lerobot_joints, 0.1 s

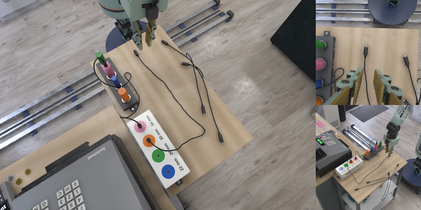R joints 11 29 123 -11 32 3, 602 -147 135, -9 -8 -99, 8 99 -9, 27. Torso joints 154. Camera 1031 -327 705, -30 14 -94, 54 84 -4
{"j1.pos": 11.2, "j2.pos": 29.3, "j3.pos": 123.2, "j4.pos": -10.8, "j5.pos": 31.9, "j6.pos": 3.1, "grip.pos": 15, "t1.pos": 154.0}

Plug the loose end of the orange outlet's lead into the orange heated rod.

{"j1.pos": 15.4, "j2.pos": 31.0, "j3.pos": 124.0, "j4.pos": -4.0, "j5.pos": 31.8, "j6.pos": -8.7, "grip.pos": 15, "t1.pos": 153.9}
